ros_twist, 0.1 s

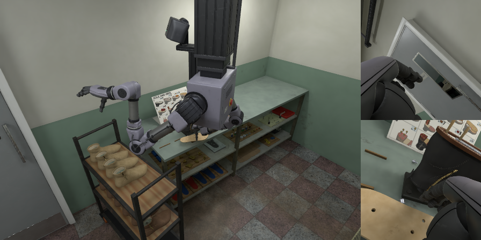R 285 -433 66, 11 4 -99, 65 -76 5, 96, tips 15 -13 122, 26 107 124, 5 108 125, -16 108 121, -40 103 102. L 514 339 734, 63 20 -75, -77 -1 -64, 96, tips 15 12 123, 26 -105 124, 5 -106 125, -16 -106 122, -40 -102 103. Base. Camera -322 1018 1232, 38 -75 -54, -90 -44 -3

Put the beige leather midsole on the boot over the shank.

right_twist: {linear: {x: 0.046, y: 0.008, z: -0.069}, angular: {x: 0.00, y: 0.00, z: 0.00}}
right_gripper: {position: 0.096}
right_thumb: {thumb_x: 0.000, thumb_y: 0.000, thumb_z: 0.000}
right_index: {index_x: 0.000, index_y: 0.000, index_z: 0.000}
right_middle: {middle_x: 0.000, middle_y: 0.000, middle_z: 0.000}
right_ring: {ring_x: 0.000, ring_y: 0.000, ring_z: 0.000}
right_little: {little_x: 0.000, little_y: 0.000, little_z: 0.000}
left_twist: {linear: {x: 0.000, y: 0.000, z: 0.000}, angular: {x: 0.00, y: 0.00, z: 0.00}}
left_gripper: {position: 0.096}
left_thumb: {thumb_x: 0.000, thumb_y: 0.000, thumb_z: 0.000}
left_index: {index_x: 0.000, index_y: 0.000, index_z: 0.000}
left_middle: {middle_x: 0.000, middle_y: 0.000, middle_z: 0.000}
left_ring: {ring_x: 0.000, ring_y: 0.000, ring_z: 0.000}
left_little: {little_x: 0.000, little_y: 0.000, little_z: 0.000}
cmd_vel: {linear: {x: 0.000, y: 0.000}, angular: {z: 0.00}}
